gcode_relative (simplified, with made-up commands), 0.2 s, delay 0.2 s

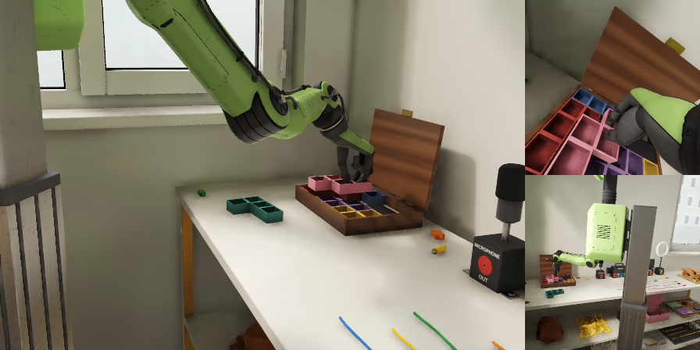R 549 -484 819, 3 2 -100, 50 -87 0, 2, tips 15 38 125, 24 54 126, 7 55 125, -10 43 56. Base. Camera -696 -576 1154, 94 23 -25, 24 -97 2

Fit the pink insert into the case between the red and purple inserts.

G91 G1 X0.2 Y-0.1 Z-0.4 A0.0 B0.0 C0.0 S0.0
